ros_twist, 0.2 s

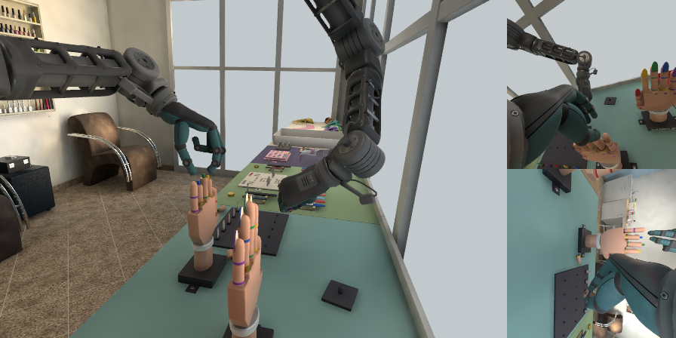R -63 -226 136, 61 -40 -68, 42 90 -15, 4, tips 15 33 124, 16 58 126, 7 45 63, -10 43 55. L -5 -17 258, -21 1 -98, 53 84 -10, 20, tips 15 -30 124, 24 -66 125, 6 -64 125, -10 -41 62. Camera -503 283 425, 72 -63 -28, -66 -75 2

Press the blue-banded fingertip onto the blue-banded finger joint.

right_twist: {linear: {x: 0.016, y: 0.129, z: 0.122}, angular: {x: -1.25, y: -0.04, z: 0.07}}
right_gripper: {position: 0.000}
right_thumb: {thumb_x: 0.004, thumb_y: 0.005, thumb_z: 0.003}
right_index: {index_x: 0.000, index_y: -0.004, index_z: 0.001}
right_middle: {middle_x: 0.000, middle_y: 0.000, middle_z: 0.000}
right_ring: {ring_x: 0.000, ring_y: 0.000, ring_z: 0.000}
left_twist: {linear: {x: 0.005, y: -0.093, z: -0.013}, angular: {x: 0.25, y: 0.80, z: 0.95}}
left_gripper: {position: 0.021}
left_thumb: {thumb_x: 0.000, thumb_y: 0.000, thumb_z: 0.000}
left_index: {index_x: 0.000, index_y: 0.000, index_z: 0.000}
left_middle: {middle_x: 0.000, middle_y: 0.000, middle_z: 0.000}
left_ring: {ring_x: 0.000, ring_y: 0.001, ring_z: 0.005}
